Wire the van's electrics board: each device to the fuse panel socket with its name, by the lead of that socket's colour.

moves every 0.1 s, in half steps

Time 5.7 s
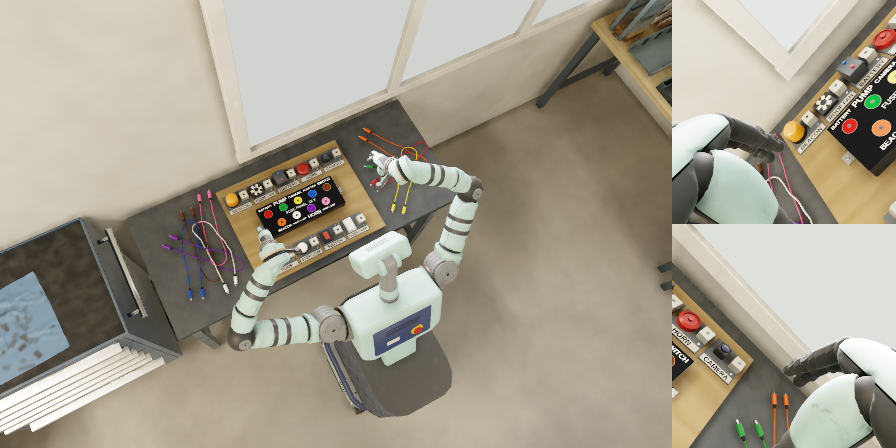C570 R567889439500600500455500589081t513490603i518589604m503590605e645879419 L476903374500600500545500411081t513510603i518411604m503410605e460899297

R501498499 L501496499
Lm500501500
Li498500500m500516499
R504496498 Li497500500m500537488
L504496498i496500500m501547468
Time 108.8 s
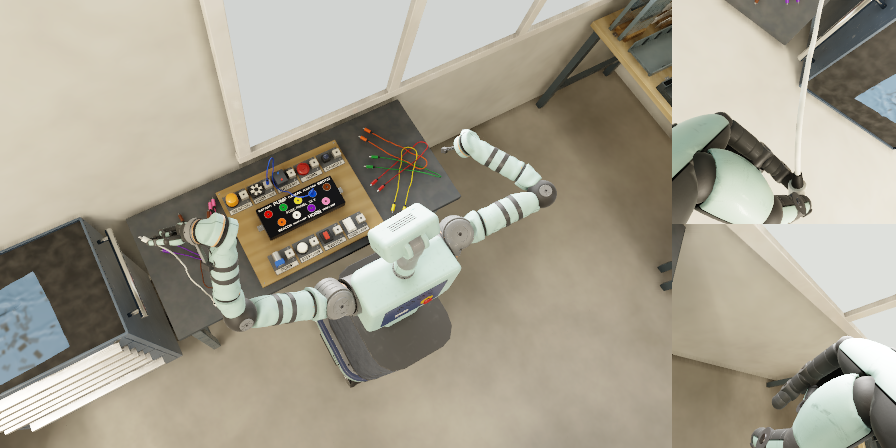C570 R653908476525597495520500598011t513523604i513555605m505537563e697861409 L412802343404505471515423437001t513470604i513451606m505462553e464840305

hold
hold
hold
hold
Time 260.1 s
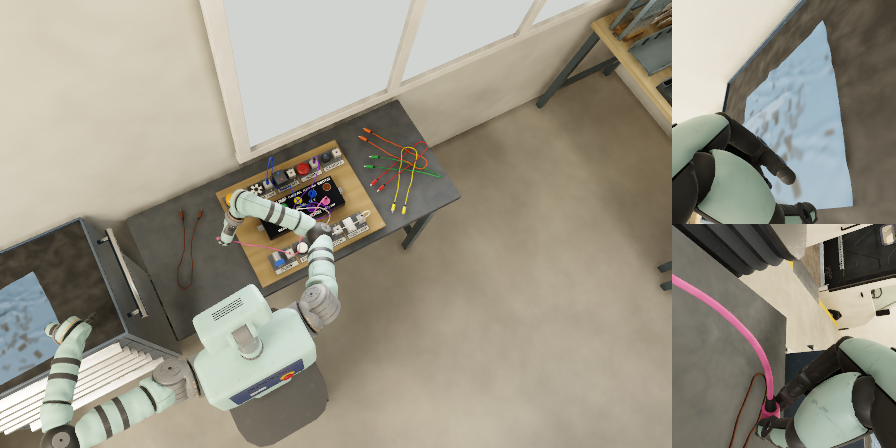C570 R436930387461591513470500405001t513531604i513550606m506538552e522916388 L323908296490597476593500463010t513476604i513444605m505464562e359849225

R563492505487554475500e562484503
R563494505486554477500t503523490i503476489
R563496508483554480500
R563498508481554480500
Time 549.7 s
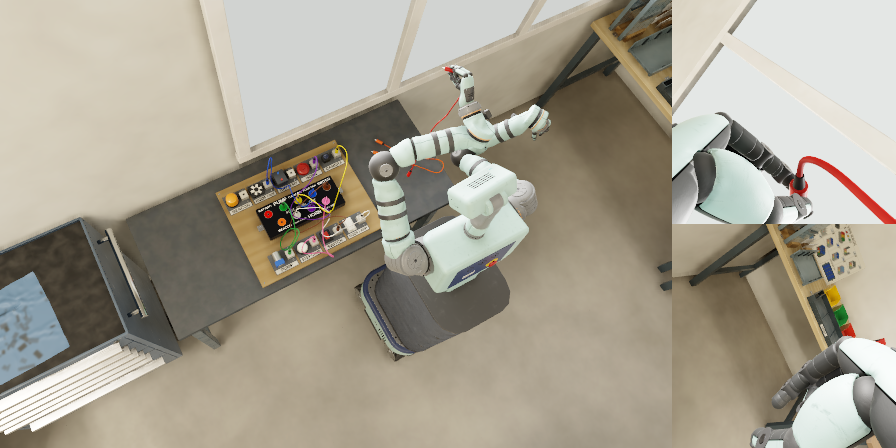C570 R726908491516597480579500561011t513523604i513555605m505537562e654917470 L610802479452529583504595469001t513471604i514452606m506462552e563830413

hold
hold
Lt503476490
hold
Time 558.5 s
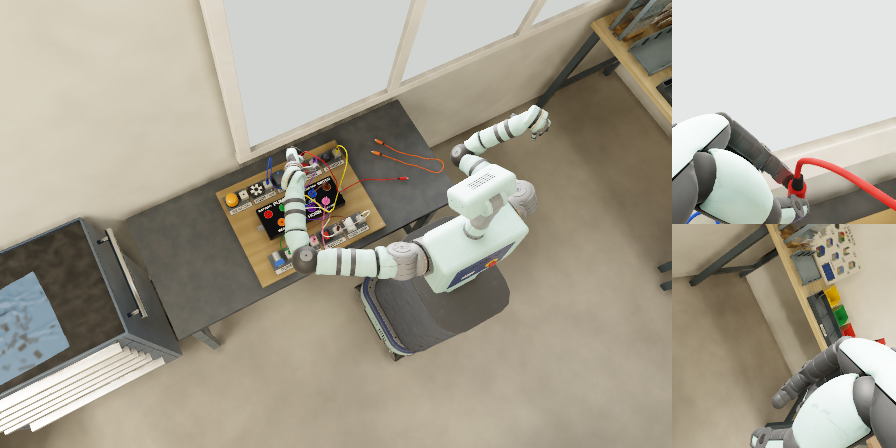C570 R726908491516597480579500561011t513523604i513555605m505537562e654917470 L500920466543579544559513420001t510470604i513451606m506462552e508883355

L445584496494492471500
L462572498496492480500
L480556498498494487500
L494538497t503479491i504521491
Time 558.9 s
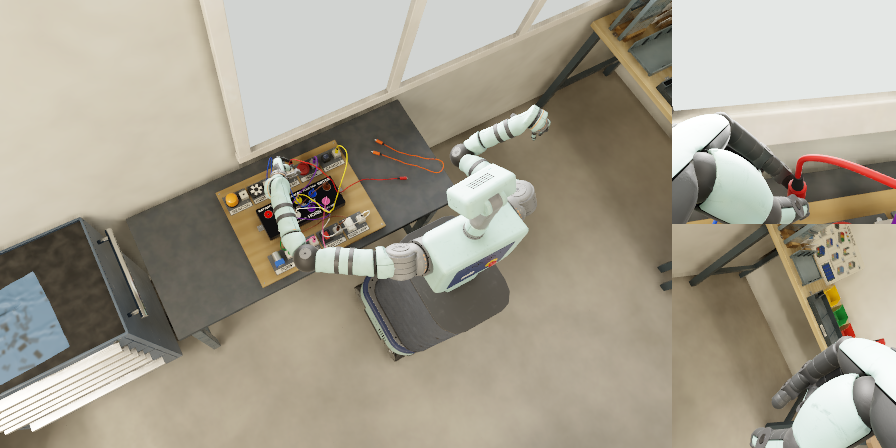C570 R726908491516597480579500561011t513523604i513555605m505537562e654917470 L491937466554572544564499423001t510470604i513451606m506462552e510896360

L501522499t503477490i504523490
L504508498500500500500t503483494i503517494
Lt504488496i502512496
hold
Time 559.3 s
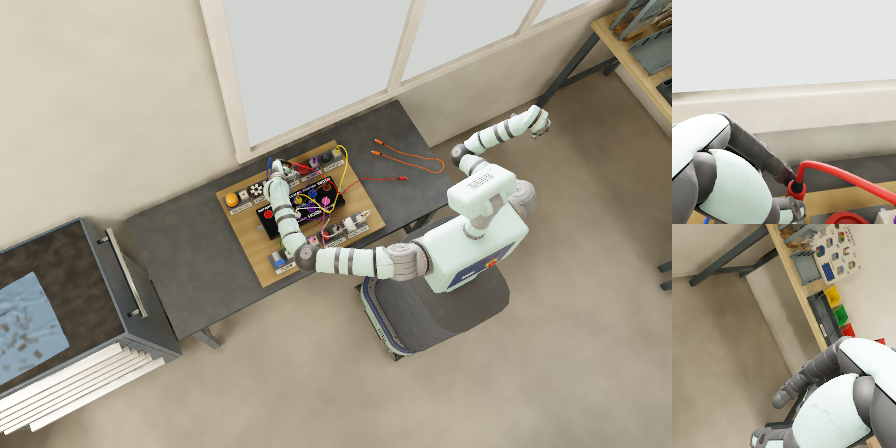C570 R726908491516597480579500561011t513523604i513555605m505537562e654917470 L490940466554571544564499423000t508470604i514451607m506462552e510898361

hold
hold
hold
L504494501
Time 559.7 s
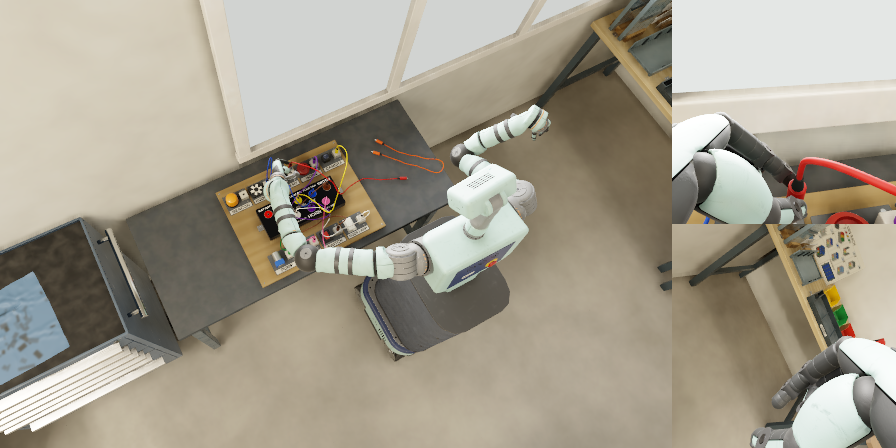C570 R726908491516597480579500561011t513523604i513555605m505537562e654917470 L490940466554571544564499423001t509470604i514450607m506462552e510898361

hold
L506496500
hold
hold
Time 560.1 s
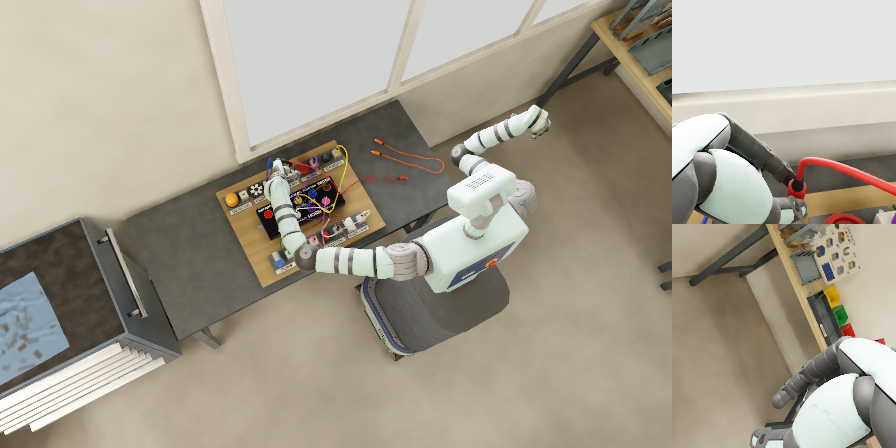C570 R726908491516597480579500561011t513523604i513555605m505537562e654917470 L491940466554571544564499423001t509470604i514450607m506462552e510898361

L503508497500500497500t505489496
L503522497498500496500
L504532498497500494500
L506536497497500492500
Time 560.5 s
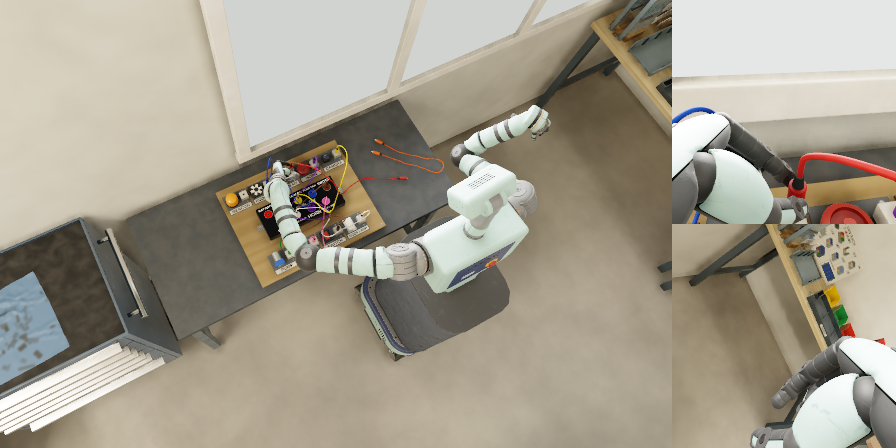C570 R726908491516597480579500561011t513523604i513555605m505537562e654917470 L491944466556571544564496423001t510470604i514451607m506462552e511901362

L503528497
L503516497499498499500
L504510498
L504506498
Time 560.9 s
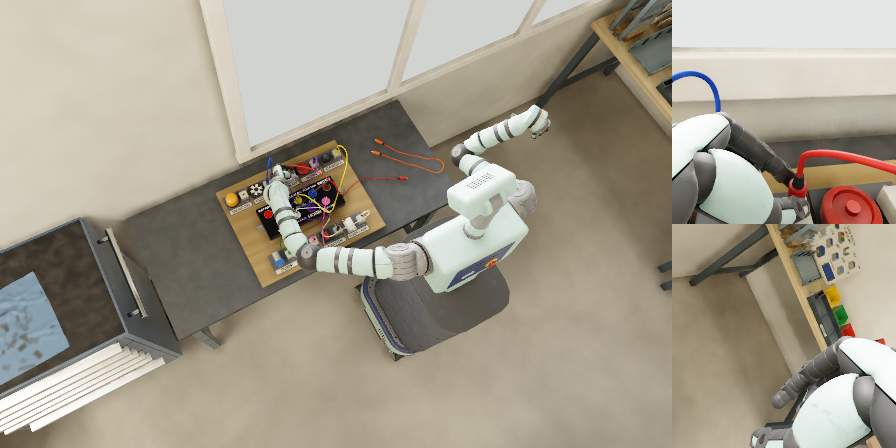C570 R726908491516597480579500561011t513523604i513555605m505537562e654917470 L491950465558569543565493424001t511470604i514451607m506462552e512904363

L501502499
L501500499
L503500500
L501500501
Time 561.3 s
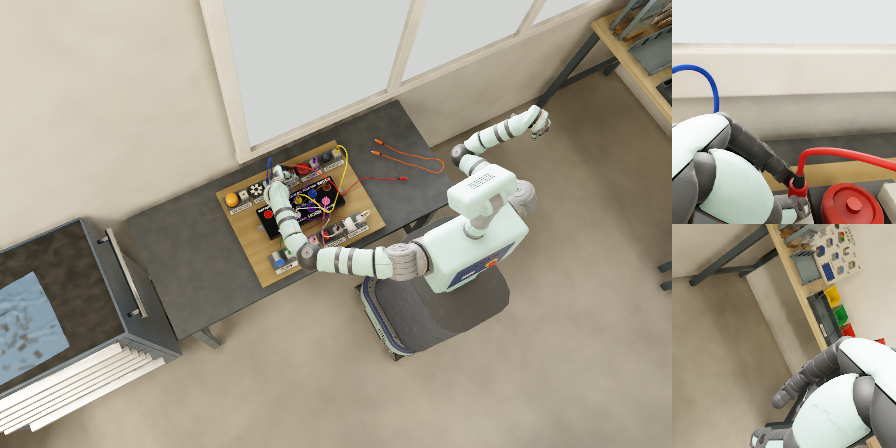C570 R726908491516597480579500561011t513523604i513555605m505537562e654917470 L491951465558569543565493424001t511470604i514451607m506462552e512905364

L499502501t503486495i502515494
L499504501t503483494i502517493
Lt502481493i502519492
Lt502479492i503521491
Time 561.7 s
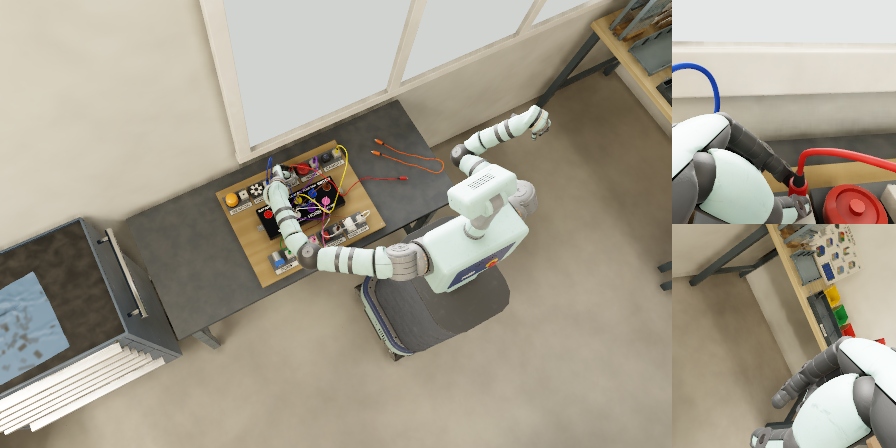C570 R726908491516597480579500561011t513523604i513555605m505537562e654917470 L491952466558569543565493424001t512470604i515451606m506462552e513905365

Lt503478490i502523489
Lt503477490i502524489
hold
hold
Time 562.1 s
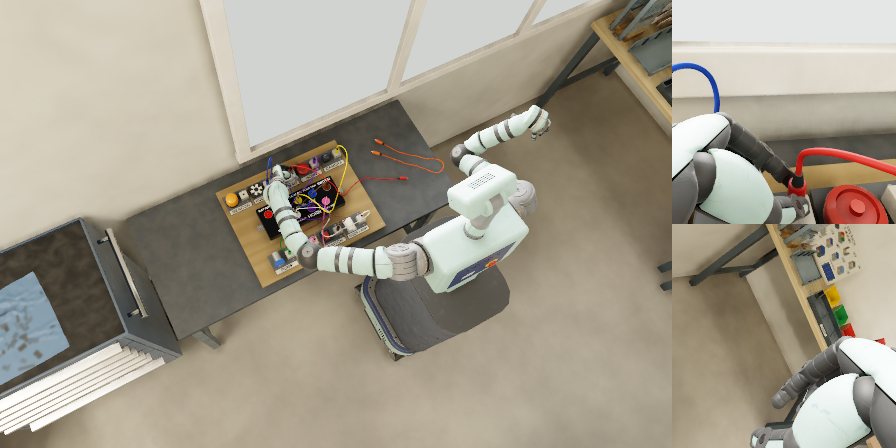C570 R726908491516597480579500561011t513523604i513555605m505537562e654917470 L491952466558569543565493424000t511470604i514451606m506462552e513905365

L504502498
L504506498
L503512497
L504514496
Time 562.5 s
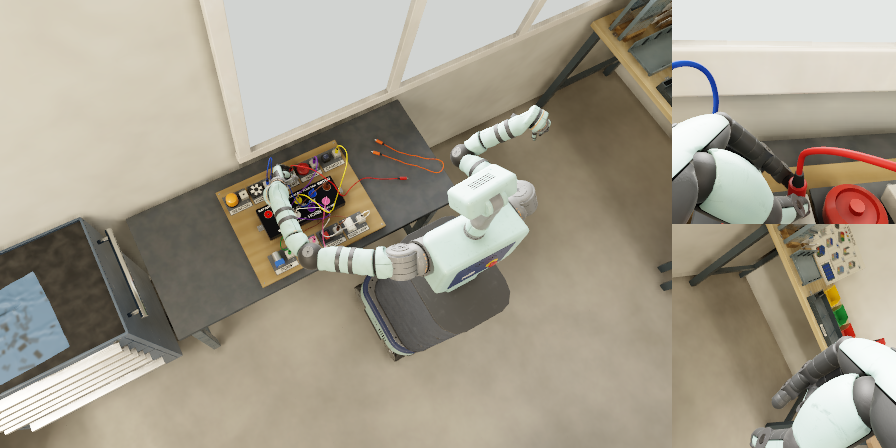C570 R726908491516597480579500561011t513523604i513555605m505537562e654917470 L491952466558569543565493424000t511470604i513451606m506462552e513906365

L504518496
L504522496
L504524496
L504524496t502478491i504526488
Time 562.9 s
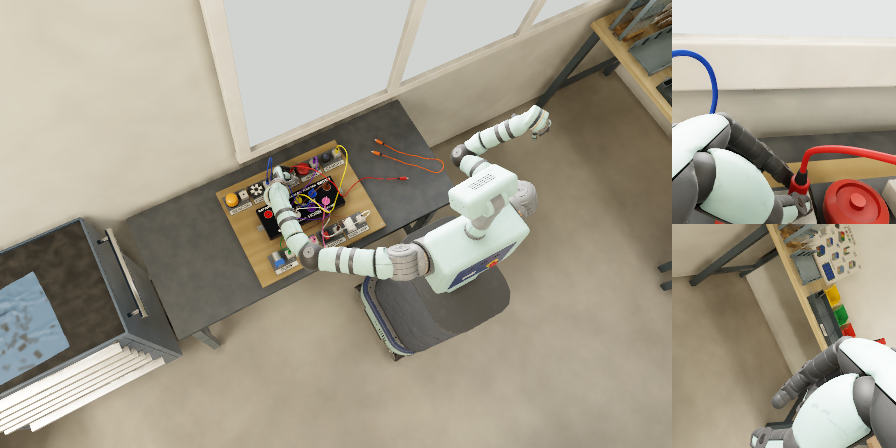C570 R727908491516597480579500561011t513523604i513555605m505537562e654917470 L491954466558569544565494424000t513469604i513450606m506462552e513907365

L503520497
L504520496
L506518497497502500500
hold
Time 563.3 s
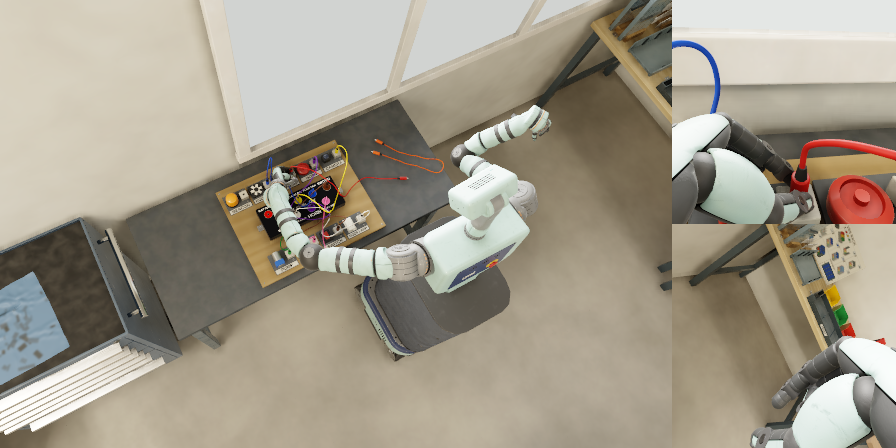C570 R727908491516597480579500561011t513523604i513555605m505537562e654917470 L491955466558569544565494424000t515469604i515450607m506462552e514908365

hold
L508512500488502511500e492480506
L510508501478502521500e486458509
L509504502477502525500e488456513
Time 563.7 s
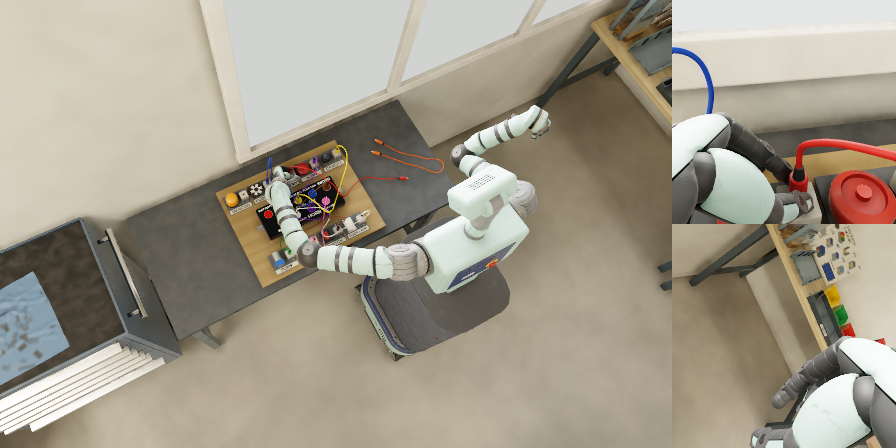C570 R726908491516597480579500561011t513523604i513555605m505537562e654917470 L491955466552576538565494424000t515469604i515450607m506462552e512903366

L509502502477504525500e492460517
L509502502476504524500
L509502502476502524500
L508502500477502525500
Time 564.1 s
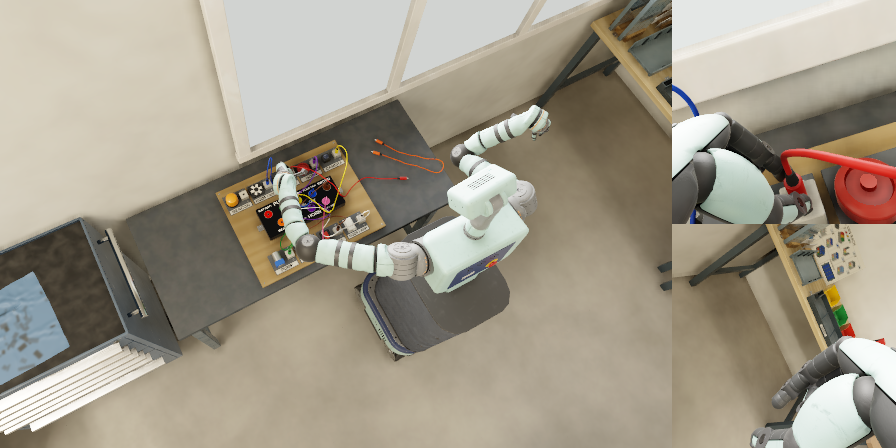C570 R726908491516597480579500561011t513523604i513555605m505537562e654917471 L491954466538589524565493424000t513470604i515451607m506462552e510894369

L508504500478502524500
L506506500487502515500t503478490i503526487
L504510498
L504514496
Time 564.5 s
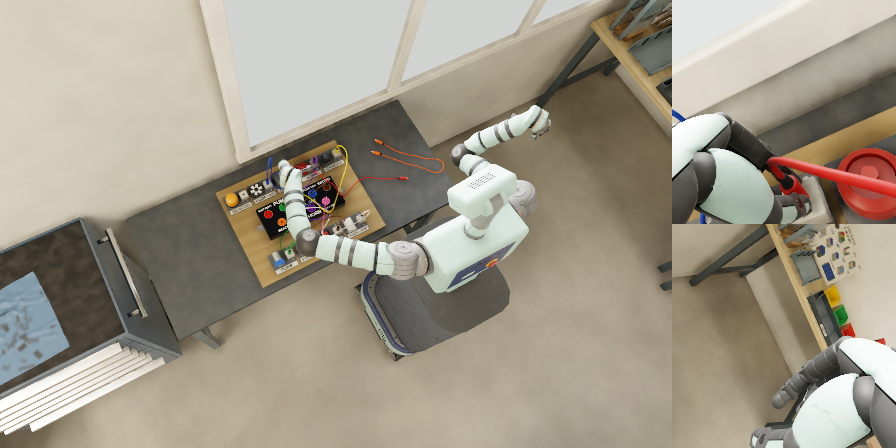C570 R726908491516597480579500561011t513523604i513555605m505537562e654917471 L491955466527595516565494424000t513470604i514451606m506462552e510891372

L504518496497500500500
L504522496
L504526496
L504530496
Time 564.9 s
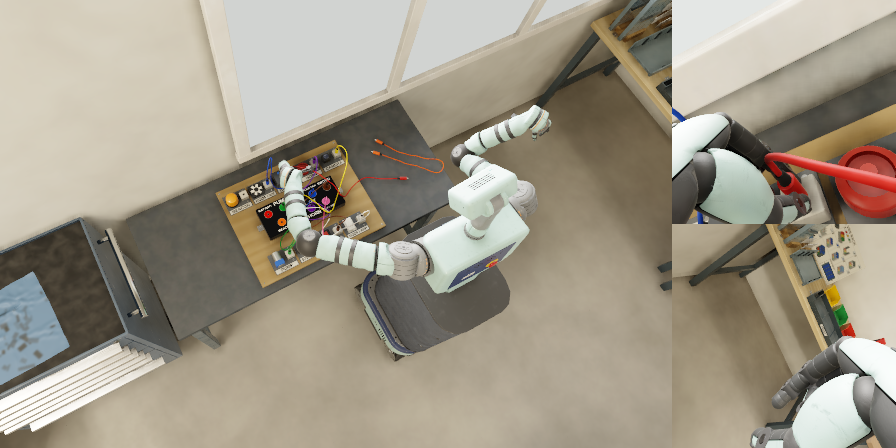C570 R727908491516597480579500561011t513523604i513555605m505537562e654917470 L491955466527595516565494424000t513469604i514451606m506462552e511892372

L503530494
L503532494
L503534494
hold
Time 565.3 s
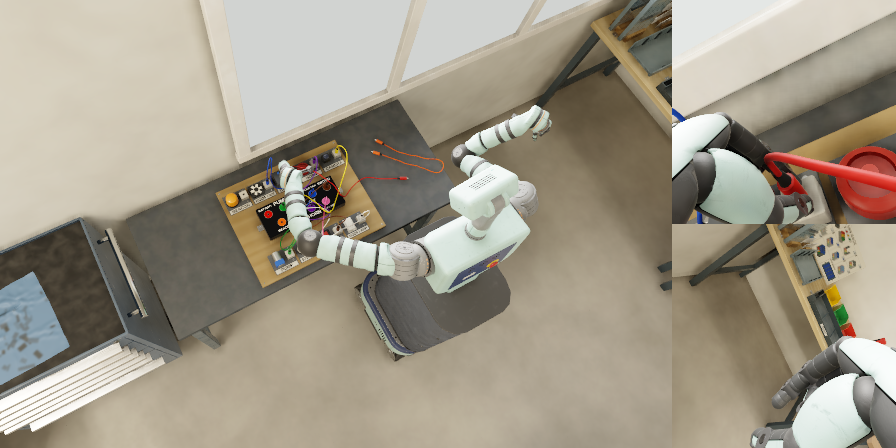C570 R727909491515597480579500561011t513523604i513555605m505537562e654917470 L491956467526595517565495424001t514470604i514452606m506462552e511893373

L505534494
hold
hold
L505522494
L505510494
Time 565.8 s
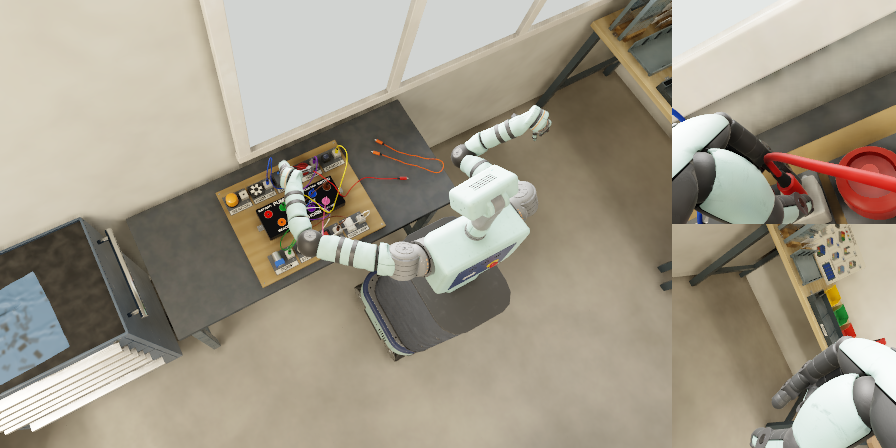C570 R727909491516597480579500561011t513523604i513555605m505537562e654917470 L491955466526595516565495424001t514470604i514452606m506462552e511892373

L506502497
L504496496
L504496496
L504496496
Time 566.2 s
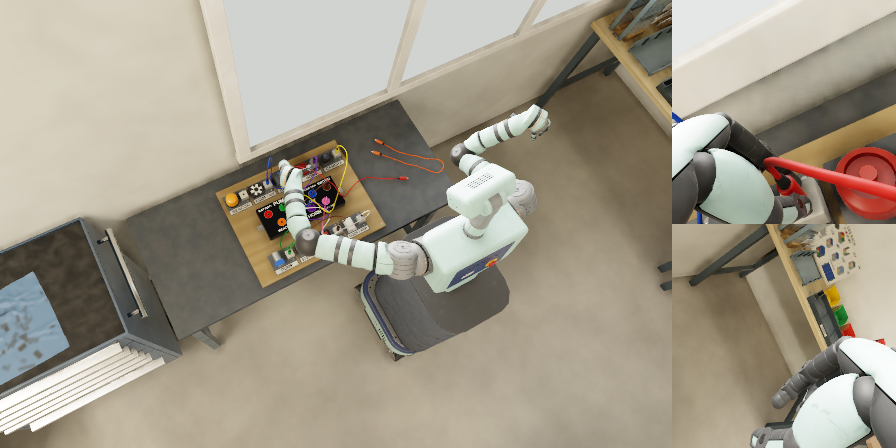C570 R726908491516597480579500561011t513523604i513555605m505537562e654917471 L492955467527595515565493424001t513470604i514452606m506462552e511892372

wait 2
Lt501488496i501513495
Lt501500500i500501500
Lt500501500i500499500
Lt500502500i501499500
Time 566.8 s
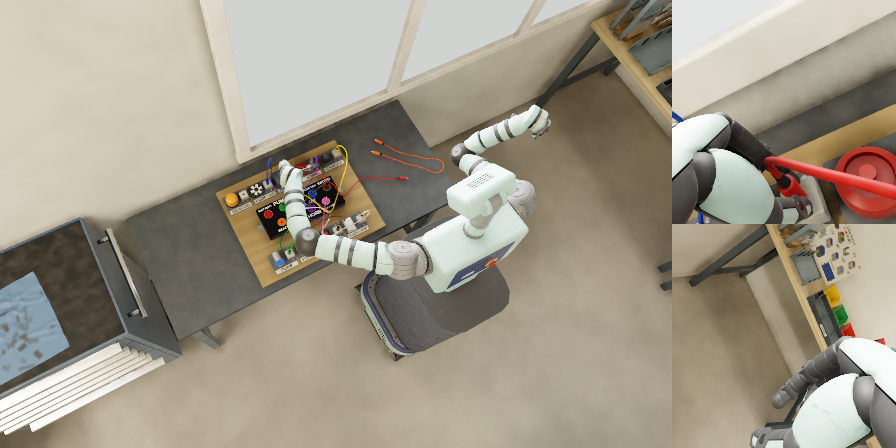C570 R726908491516597480579500561011t513523604i513555605m505537562e654917471 L492955466527595515565493424004t513471604i514448607m506462552e510891372

Lt500502500i500499499
Lt500503500i500499499
Lt500505500i499496499m500501504
Lt500504500i499496499m500501505
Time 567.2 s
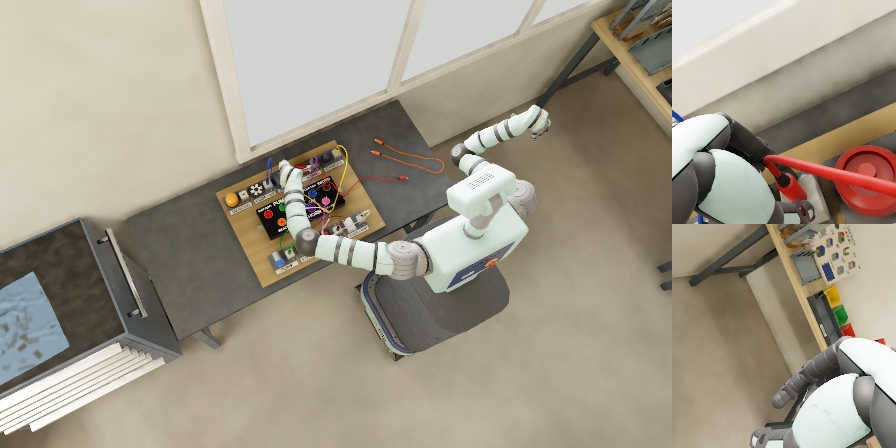C570 R726908491516597480579500561011t513523604i513555605m505537562e654917471 L492955466527595515565493424008t512475604i513445605m506463554e510891372

Lm500500505
Li499499500m500499504
L496488496i500501500m500499503
L487472491m500499503
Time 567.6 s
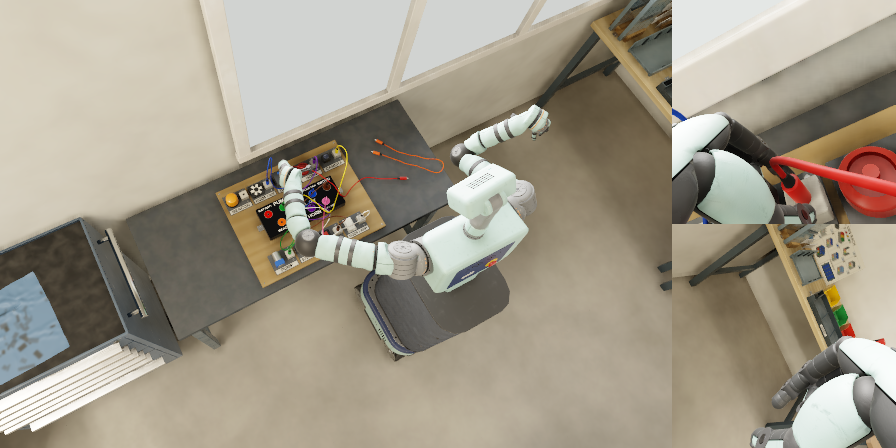C570 R726908491516597480579500561011t513523604i513555605m505537562e654917471 L491954466527595515565493424011t512477604i513444605m506463559e510891372

L482448487499502501500i500501500m500500502
L482420487497504503500
L501408496495510509500m500500501
L536412511488518516500m500500501e501452517
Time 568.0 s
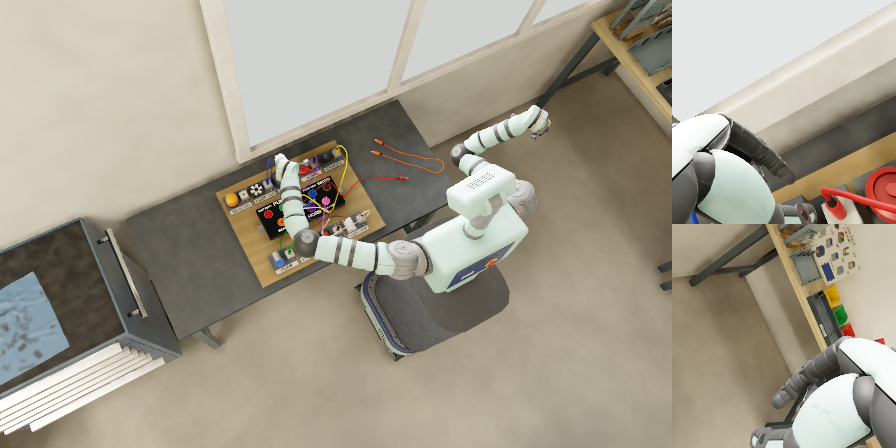C570 R726908491516597480579500561011t513523604i513555605m505537562e654917471 L489937464523597510561494421011t512477604i513444605m506463561e509884369

L568432524484524523500
L592460532484528526500m500501501
L604480537486528525500
L607490537487528526500
